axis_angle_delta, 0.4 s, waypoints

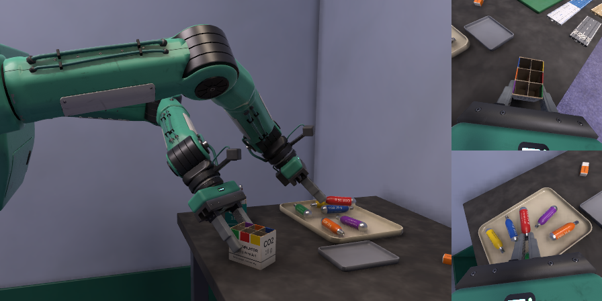R 810 -32 59, 64 -25 -73, -37 -93 0, 8. L 559 -198 35, 40 -58 -71, -82 -57 0, 49. Camera 310 -938 344, 27 95 -17, 96 -28 0

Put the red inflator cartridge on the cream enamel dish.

right position: 0.1 0.1 -0.3; rotation: -0.30 -0.93 -0.19 0.6; gripper: 0.0
left position: -0.1 -0.1 0.0; rotation: 0.97 0.23 0.08 0.3; gripper: 4.6
